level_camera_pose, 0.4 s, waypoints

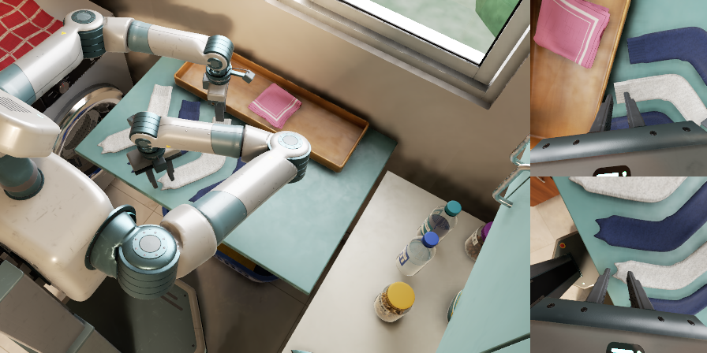R -223 1311 675, 2 100 1, 88 -2 48, 39. L -69 1300 898, 0 100 -3, -10 -3 -99, 26. Base. Camera 2205, 4 88 47, 100 -5 0
R444828419502600501588498548039 L483825475500600497490497401026 B500500500

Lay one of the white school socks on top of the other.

R444834419502600501587498549039 L483833475500600497490497401026
